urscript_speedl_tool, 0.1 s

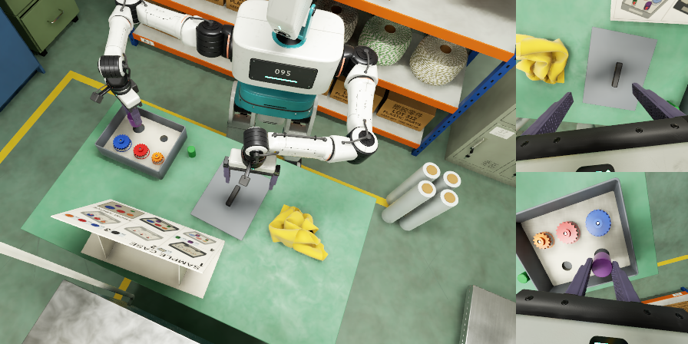R -353 1074 691, 0 100 0, -67 0 74, 41. L 56 1024 434, 0 100 0, -99 0 14, 128. Base. Camera 1171, 7 91 42, 100 -8 0

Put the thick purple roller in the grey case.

speedl(in_tool([-0.001, 0.001, 0.071, 0.00, 0.00, 0.00]), a=5) # right
rq_move(252) # right
speedl(in_tool([0.000, 0.000, 0.000, 0.00, 0.00, 0.00]), a=5) # left
rq_move(0) # left
set_base([0.000, 0.000, 0.00])
